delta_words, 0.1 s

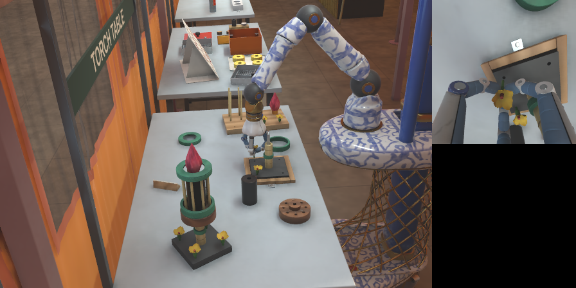R 96 923 1568, -1 100 1, 66 1 -75, 7, tips 0 -15 132, 9 4 132, -9 5 132. Base. Camera 985, -3 49 87, 100 6 0

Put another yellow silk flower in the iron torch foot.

R right 2 down 2 close 7t500501499i497498497m503498498
